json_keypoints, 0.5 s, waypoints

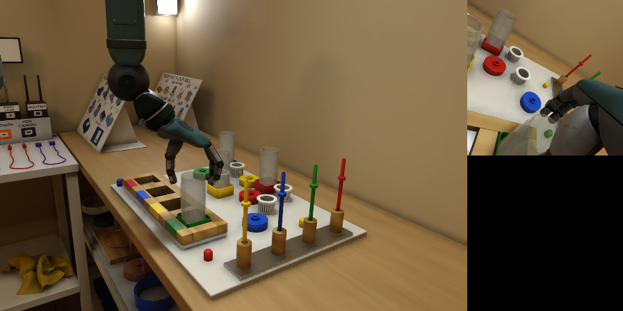R 464 -149 143, 3 3 -100, 91 -42 1, 63, tips 17 7 124, 22 85 125, 4 86 125. Base. Camera 138 -797 418, 53 80 -30, 84 -55 2
{"arm": {"points": [461.1, -151.8, 262.7, 426.5, -131.0, 142.3, 502.1, -166.3, 143.3], "thumb": [17.1, 7.2, 124.1], "index": [21.6, 85.0, 125.4], "middle": [3.7, 86.2, 125.5]}, "base": [0.0, 0.0, 0.000]}

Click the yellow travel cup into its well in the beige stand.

{"arm": {"points": [468.6, -147.9, 286.2, 432.4, -126.8, 165.7, 510.9, -162.6, 166.8], "thumb": [15.4, 6.3, 124.0], "index": [21.6, 87.0, 125.3], "middle": [3.7, 87.3, 125.5]}, "base": [-0.1, 0.0, 0.000]}
